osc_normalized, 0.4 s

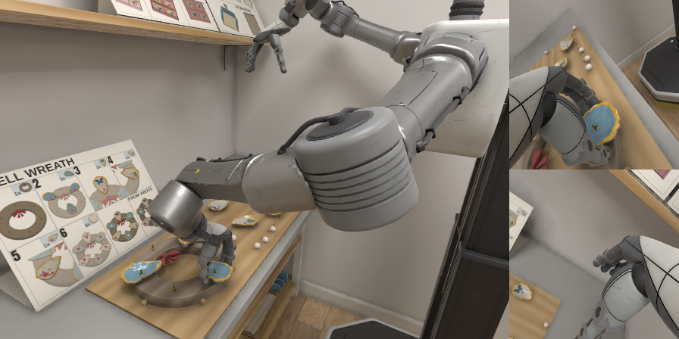R 563 16 1311, 0 0 -100, 100 0 0, 104, tips 9 -10 133, 25 112 135, 7 113 135, -11 113 131. L 442 453 875, 0 0 -100, -5 100 0, 59, tips 12 -13 134, 26 -90 136, 7 -86 135, -11 -46 60. Base. Camera 101 905 1336, 45 -82 -35, -87 -49 3

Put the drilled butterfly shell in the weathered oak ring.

[0.000, 0.000, 0.000, 0.000, 0.000, 0.000, -1.00, 0.000, 0.000, 0.000, 0.000, 0.000, 0.000, 0.000, 0.000, 0.000, 0.000, 0.000, 0.000, 0.000, 0.000, 0.000, 0.000, 0.000, 0.000, -0.42, -0.007, 0.042, 0.000, 0.000, -0.033, 0.000, 0.000, -0.055, 0.000, 0.000, 0.016, 0.044, 0.000, 0.000, 0.000]
